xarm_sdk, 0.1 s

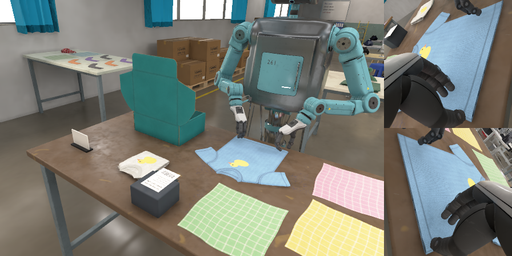R 301 -97 835, 0 0 -100, 76 65 0, 35, tips 15 22 124, 21 71 125, 4 72 125. L 304 127 835, 0 0 -100, -77 64 0, 34, tips 15 -22 124, 21 -71 125, 4 -72 125. Base. Camera 1418 345 1395, -76 -50 -42, -56 83 3
right.set_servo_cartesian([300.7, -96.9, 834.7, -179.9, 0.0, 130.2])
right.set_gripper_position(306)
right.move_thumb(15.1, 22.2, 124.4)
right.move_index(21.1, 71.4, 125.1)
right.move_middle(4.2, 72.1, 125.2)
left.set_servo_cartesian([304.1, 127.0, 834.7, 179.8, 0.2, -129.8])
left.set_gripper_position(305)
left.move_thumb(14.9, -22.0, 124.2)
left.move_index(21.1, -71.3, 125.0)
left.move_middle(4.2, -71.5, 124.8)
base.move(0.0, 0.0, 0.0)

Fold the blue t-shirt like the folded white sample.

right.set_servo_cartesian([300.7, -96.9, 821.2, -180.0, 0.0, 130.2])
right.set_gripper_position(307)
right.move_thumb(15.2, 21.9, 124.4)
right.move_index(21.1, 71.5, 125.2)
right.move_middle(4.2, 71.4, 125.3)
left.set_servo_cartesian([304.2, 127.0, 821.6, 179.9, 0.2, -129.7])
left.set_gripper_position(303)
left.move_thumb(14.8, -22.2, 124.3)
left.move_index(21.0, -71.9, 124.7)
left.move_middle(4.2, -70.7, 124.2)
base.move(0.0, -0.2, 0.0)
